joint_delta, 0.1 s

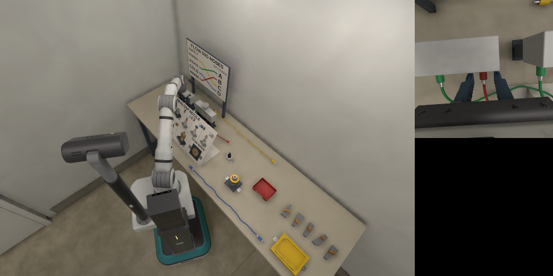R joints 18 50 66 -10 55 -130, 728 -250 981, 10 -18 -98, -89 -46 -1, 35. Torso joints 527. Base. Camera -489 -99 2195, 55 -15 -82, -25 -97 1

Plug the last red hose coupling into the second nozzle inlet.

R512474505519532475500 B500500500
